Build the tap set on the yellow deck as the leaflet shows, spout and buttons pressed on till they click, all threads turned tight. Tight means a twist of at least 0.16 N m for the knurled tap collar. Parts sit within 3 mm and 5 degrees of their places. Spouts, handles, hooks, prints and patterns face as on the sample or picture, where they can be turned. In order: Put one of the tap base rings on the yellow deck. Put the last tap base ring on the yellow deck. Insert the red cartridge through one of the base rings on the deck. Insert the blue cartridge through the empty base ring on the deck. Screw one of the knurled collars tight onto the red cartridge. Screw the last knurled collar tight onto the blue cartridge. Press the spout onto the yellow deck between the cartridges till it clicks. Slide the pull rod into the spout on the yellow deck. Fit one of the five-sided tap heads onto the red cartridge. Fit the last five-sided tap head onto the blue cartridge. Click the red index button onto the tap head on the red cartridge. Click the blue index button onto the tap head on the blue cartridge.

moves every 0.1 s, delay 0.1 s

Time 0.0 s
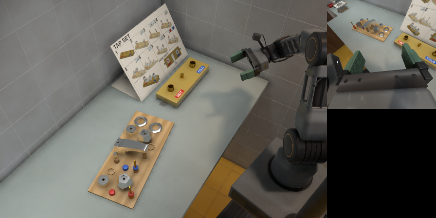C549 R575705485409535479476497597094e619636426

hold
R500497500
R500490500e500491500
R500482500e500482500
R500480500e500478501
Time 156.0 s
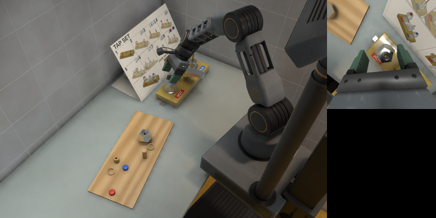C549 R508737507454587483463499593072e566639462

R474499438500489500500
R474506437499488500500
R474510437499488501500
R474512437500488501500
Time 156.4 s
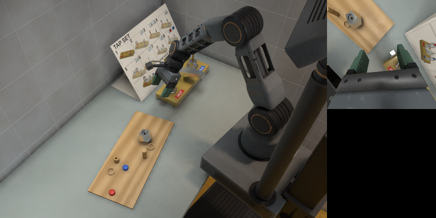C549 R495737477458587474446499584072e561634449

R475515437500488500500
R476519439499488500500
R479524447499490500500
R483528456500492500500
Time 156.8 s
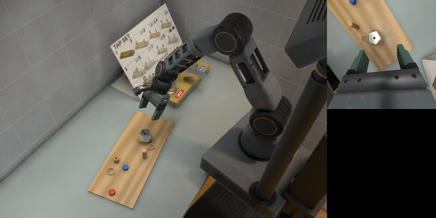C549 R485745452463587467433499574072e552636442

R489525473500495501500
R495519488
R499510498
R500503500
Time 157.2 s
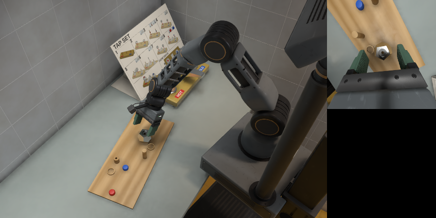C549 R482753444464587466430499571072e546640440

hold
hold
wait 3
R500507500499499499500
R500516500
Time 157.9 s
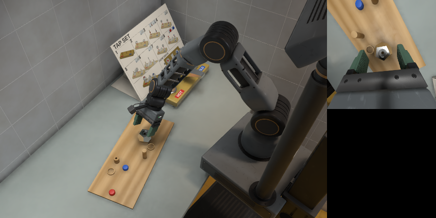C549 R482754444464587466430499571072e546640441

R500526500
R500531500
R500526500
R500517500
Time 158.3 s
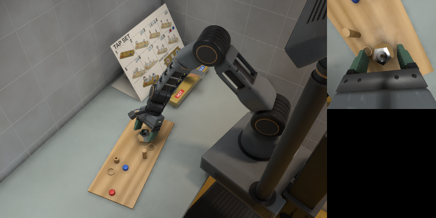C549 R482764444465587465429500570072e540647443

R501508500
hold
hold
hold
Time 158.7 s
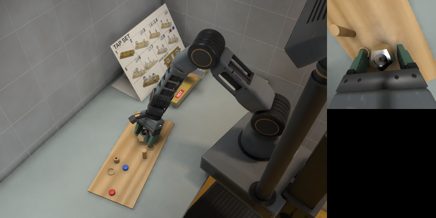C549 R482768444465587465429500570072e538650445

R500499500500500500460
R500499500500500500460
R500500500500500500460
hold
R500500500500500500460
R500500500500500500460
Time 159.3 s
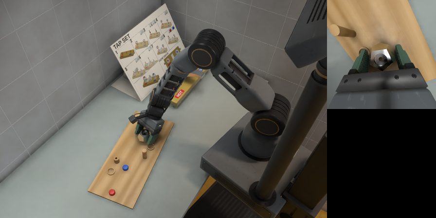C549 R482768444465587465429500570061e538650445

R500500500500500500490
R500500500500500500490
R500500500500500500490
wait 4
R500492500
R501484502
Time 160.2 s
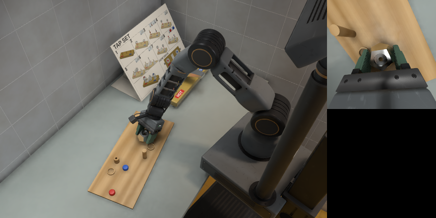C549 R482768444465587465429500570054e538650444

R505472510500502500500
R510465521500506500500
R517466536500510500500
R523472548500513500500
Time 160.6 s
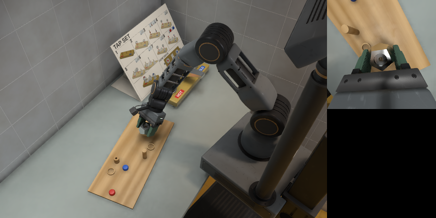C549 R485756450463587467433500575054e548640445

R527476555500515500500
R528478557500516500500
R528481556500516499500
R527482556500515499500
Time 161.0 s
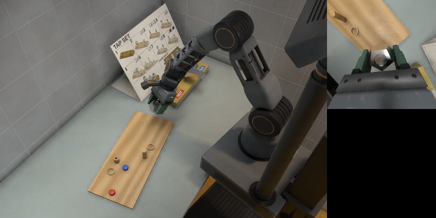C549 R495746471457587475449500586054e558636449

R528481557500515500500
R528481558500516500500
R528481558500516500500
R528482557500516500500
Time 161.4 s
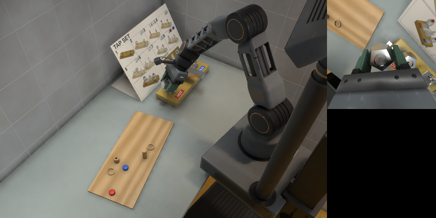C549 R509737498452587486473501596054e569634456

R528482557501516500500
R528482557501516500500
R528482558500516499500
R529485558500516500500
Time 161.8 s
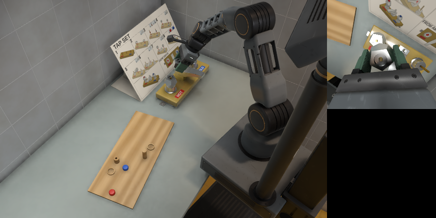C549 R521730520450587496493500600054e574635460

R529491559500516500500
R528499557501516500500
R524515548501513500500
R518528535501510500500
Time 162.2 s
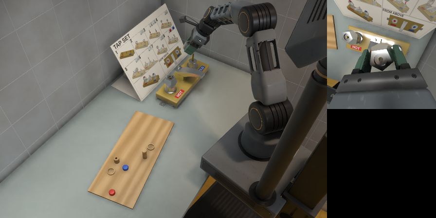C549 R533726545451587508517501599054e579640469

R509528520500506500500
R503520507
R500510501
hold
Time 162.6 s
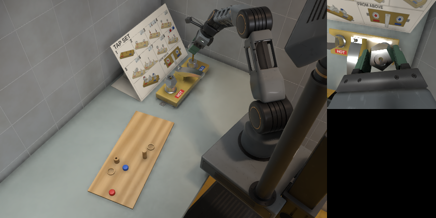C549 R539736555452587512526501596054e580648477

R499501500
hold
hold
hold
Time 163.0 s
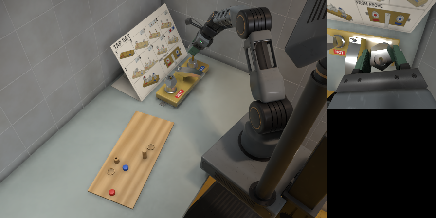C549 R539738555452587512526501596054e580649478

hold
R500505499
R501510500501500500500
R501512500
R500510500
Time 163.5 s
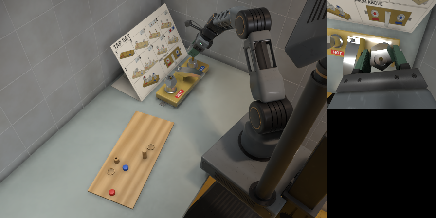C549 R539740555452587513526500596054e580650478

R500506500
R500502500
R500502500500500499500
hold
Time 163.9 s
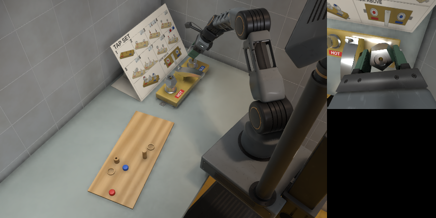C549 R539742555452587513526500596054e580651479

hold
R500506500
R500511500
R500517500
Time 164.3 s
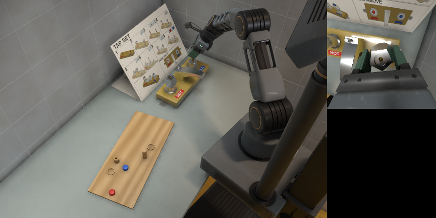C549 R539743555452587514526499596054e579651479

R500521500
R500521500
R500519499
R500517500
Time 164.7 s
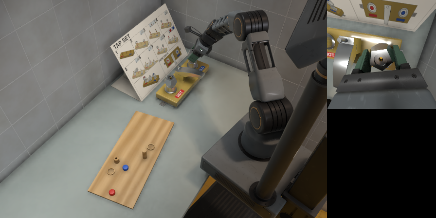C549 R539749555452587514526499596054e579654481

R499517500
R499517500
R499514500
R499514500
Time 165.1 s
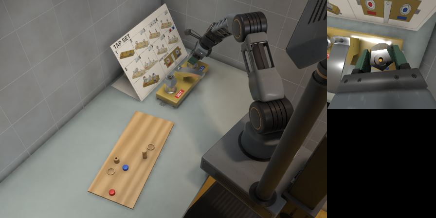C549 R539752555452587514526499596054e579656483

hold
R499510499
R499506499
R500503499
R500501499
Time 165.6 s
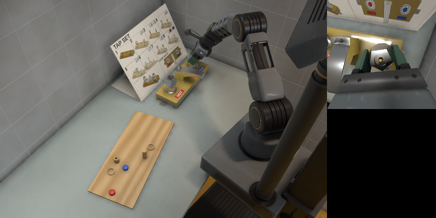C549 R539752555452587514526499596054e579656482

R500500499
hold
hold
R500500499500500500514
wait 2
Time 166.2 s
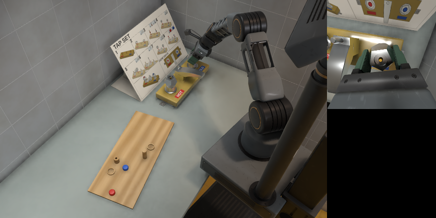C549 R539752555452587514526499596054e579656482

R500500500
hold
hold
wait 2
R500493500
